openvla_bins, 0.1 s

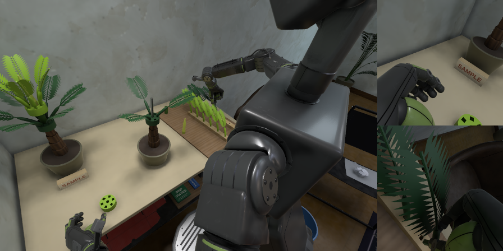R 163 -138 1155, 7 93 37, 55 -34 76, 0, tips 15 35 124, 16 57 126, 7 44 64, -10 42 57, -21 41 52. L -325 306 608, -10 -11 99, 99 4 10, 58, tips 15 -11 124, 21 -83 126, 4 -83 125, -13 -84 122, -28 -85 109. Base. Camera 745, 9 -75 -66

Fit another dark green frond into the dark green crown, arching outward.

128 123 113 128 120 123 0 128 128 128 128 128 128 128 128 128 128 128 128 128 128 128 128 128 128 128 128 128 154 128 128 128 128 128 128 128 128 128 128 128 128 128 128 128 128 128 128
